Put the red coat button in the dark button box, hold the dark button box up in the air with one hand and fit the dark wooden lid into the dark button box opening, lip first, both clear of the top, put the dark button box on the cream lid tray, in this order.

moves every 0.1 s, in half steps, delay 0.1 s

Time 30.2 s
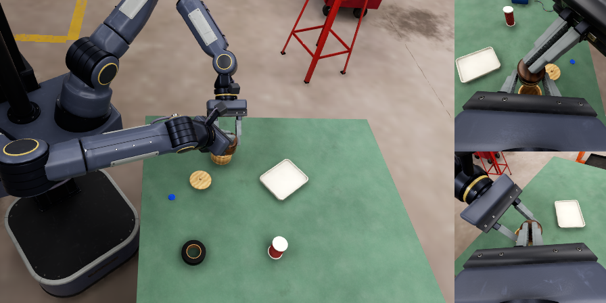C552 R528698414556564553568500427007e423654350 L527708413511564424401500486051e473635510

R498508500484500518500
R500506502489500513500 L498496502
R500504502495500507500
hold
hold
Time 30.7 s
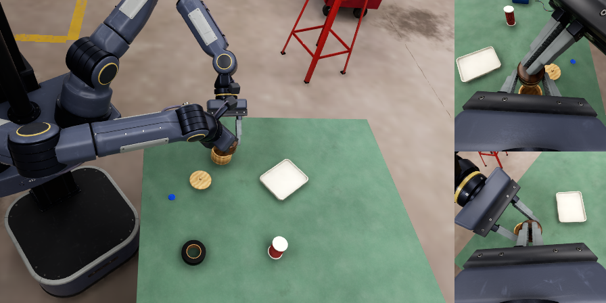C552 R528699414549573547569501427007e426653358 L527708413511564424401500486051e473635510

R496498500
R498498500498500500521
hold
hold
R496498502
hold
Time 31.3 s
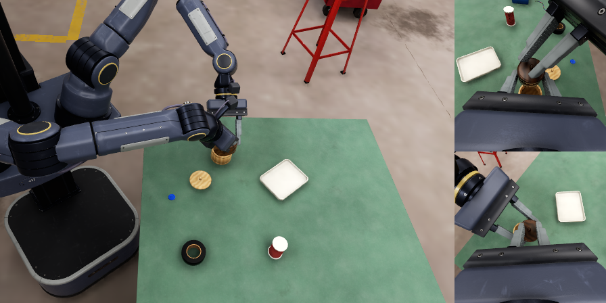C552 R528699414549574546568500427028e426653358 L527708413511564424401500486051e473635510

hold
hold
R491478495
R483460488500500498505
R465452470e470458465
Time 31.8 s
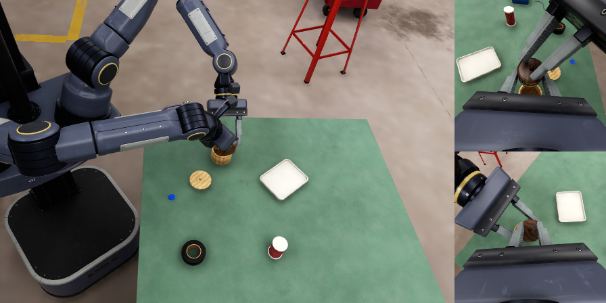C552 R528696414549574546568500427028e425650357 L527708413511564424401500486051e473635510

R444458452500500500510 L500498500
R438466444 L518500496500492500500
R442474448500500500512 L539502490500482500500
R453482461 L563504483500474500500
R469488475 L578506481500466500500
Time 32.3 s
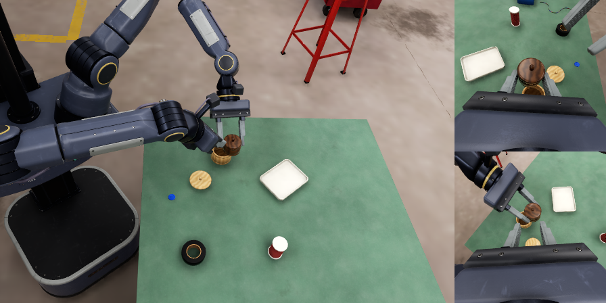C552 R514687401550574546568499427040e412640342 L533709412517564425403500477051e477634506

R485494490 L586506481500462498500
L590506480500460498500
R496498500 L586506481500462498500
L588508480500460498500
L584514481500462500500
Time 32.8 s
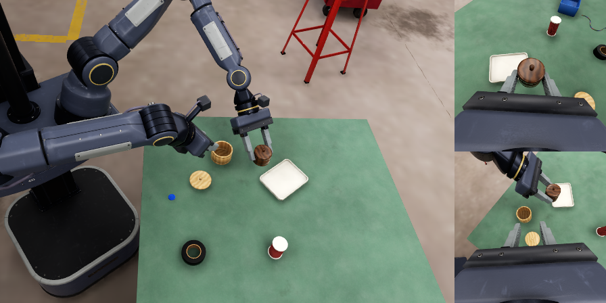C552 R512687399550574546568500427040e411640340 L557712406541564435416500446051e487630489

L581520483500462500500
L561532489500466498500
L538540494500474498500
L518542500500482500500
L504536502500490500500
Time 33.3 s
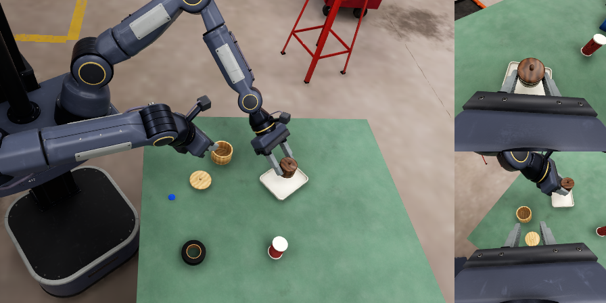C552 R512687399549574546568500427040e411640340 L574721403558564449434500424051e496631472

L498520502
L496506500500498500500
hold
hold
L496498500
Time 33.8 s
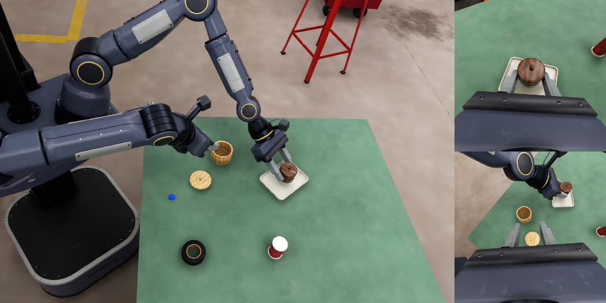C552 R512687399549574546568500427040e411640340 L574725403560564452437500422051e497633471

L496502500
L496506500
L494508501
L494508501
L496508500
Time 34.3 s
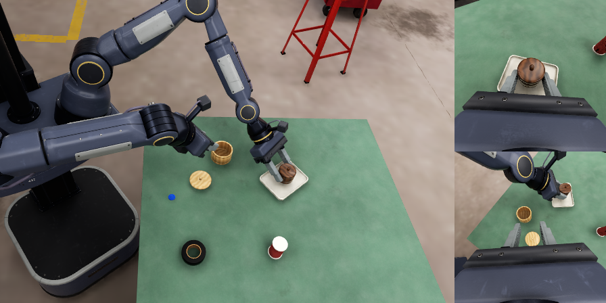C552 R512687399549574546568500427040e411640340 L573727403560564452437500422051e498634472

L496508500
L496508500
L496508500
L498508500
L498506500
